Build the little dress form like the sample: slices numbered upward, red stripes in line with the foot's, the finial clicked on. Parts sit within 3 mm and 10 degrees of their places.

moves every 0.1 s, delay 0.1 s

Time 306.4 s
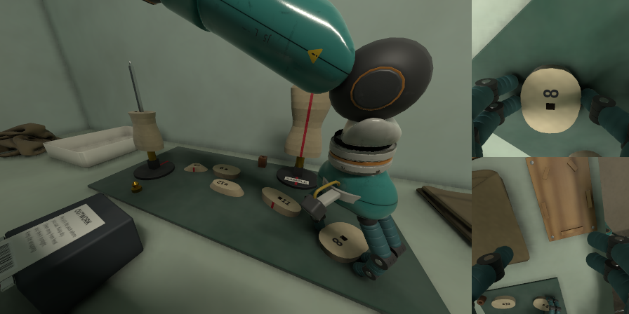C524 R616491235500600500442500419072t500454646i512544646m488544646e614444161 L542557299517598506460502592058t500538645i512461647m488464647e472463321 E530524

Lt500496500i500502500m500503500
Lt500490498i500507499m500508499
Lt500484497i500512498m500513498
L499498502t500485497i500513498m500513498
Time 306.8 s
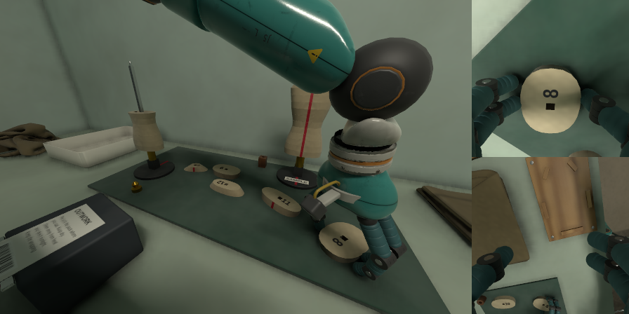C524 R616491235500600500442500419072t500454646i512544646m488544646e614444161 L542557299517598506460502592055t500535645i512463646m488464646e472463321 E530524

L497484502t500485497i500510499m500517497
L493468504500502500500t500485497m500518497e487476502
L480461513500505500500e471470506
L466461521500508500500t500484497i500507499m500517497e455472509
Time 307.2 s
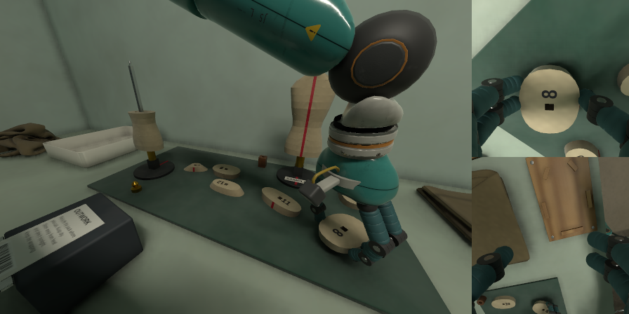C524 R616491234500600500442500419072t500454646i512544646m488544646e614444161 L540548301517598506462501592051t500534645i512467646m488465646e465455322 E530524

L458465525499510500500e446476508
L457465527499510500500
L457466527500510501500
L457467526500511501500
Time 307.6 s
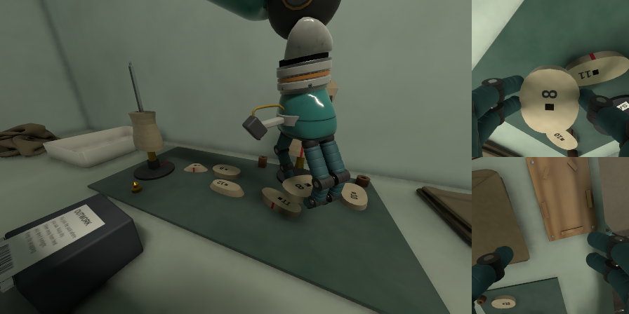C524 R616491235500600500442500419072t500454646i512544646m488544646e614444161 L522533312518598503475501597051t500534645i512467646m488465646e441446325 E530524

L457467527500511501500
L457467527500510500500
L457467527500510500500
L457467526500511501500
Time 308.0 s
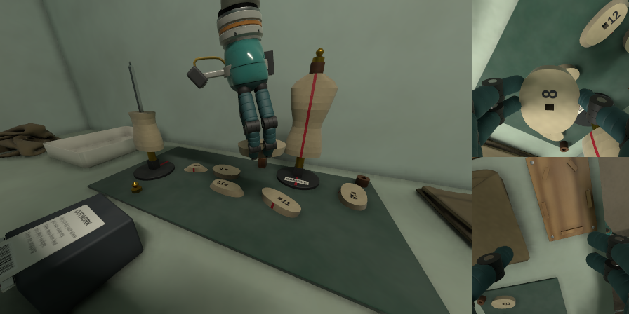C524 R616491235500600500442500419072t500454646i512544646m488544646e614444161 L504519324518598501490501600051t500534645i512467646m488465646e418442320 E530524

L457467527499511501500
L458467527499511500500e466493482
L458467527500510500500
L458466527501510500500
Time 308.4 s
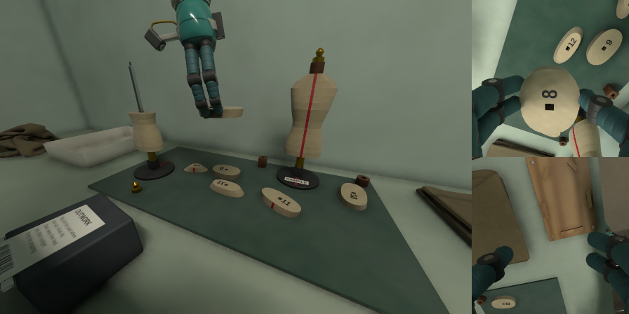C524 R616491235500600500442500419072t500454646i512544646m488544646e614444161 L485504335518598497506502600051t500534645i512467646m488465646e402439313 E530524

L457467527500511501500
L457467528500511501500
L458468527500511501500
L457468527500510500500
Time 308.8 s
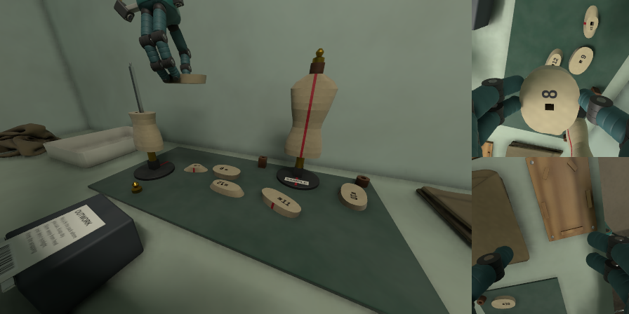C524 R616491235500600500442500419072t500454646i512544646m488544646e614444161 L467490347517598495521502598051t500534645i512467646m488465646e394439308 E530524

L455471528500510500500
L454476529500510500500
L452485531501509501500
L452493531501508501500e503499501
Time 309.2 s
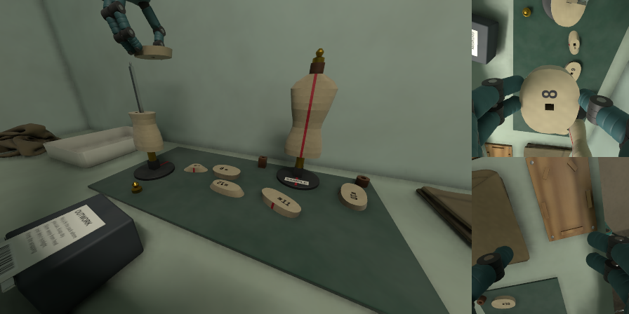C524 R616491235500600500442500419072t500454646i512544646m488544646e614444161 L447478359517598492536502593051t500534645i512467646m488465646e393439307 E530524

L460501525500506501500
L472504517500504501500
L486503509
hold
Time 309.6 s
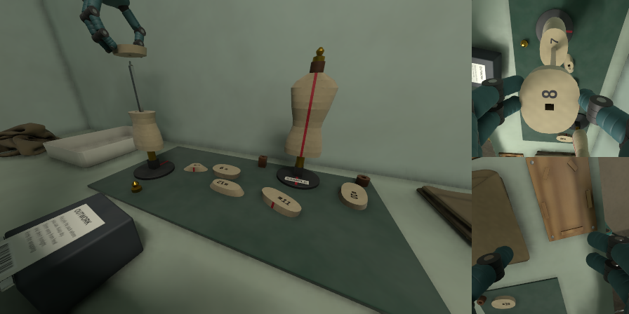C524 R616491235500600500442500419072t500454646i512544646m488544646e614444161 L432478369515598491543502590051t500534645i512467646m488465646e394439308 E530524

L500500500501500500500
L501500500
L500501500
L501504501500503500500
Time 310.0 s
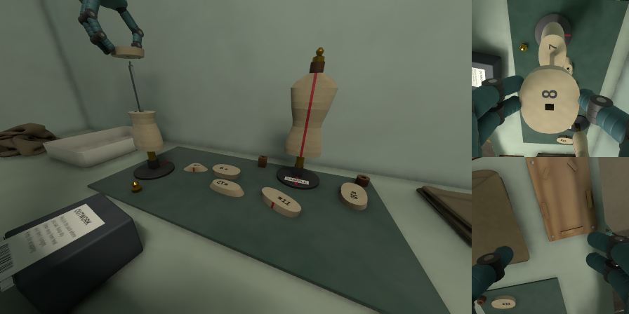C524 R616491235500600500442500419072t500454646i512544646m488544646e614444161 L432478369515598491543501590051t500534645i512467646m488465646e394439308 E530524

L501508501500505500500
L501510501
L501509500
L500509500
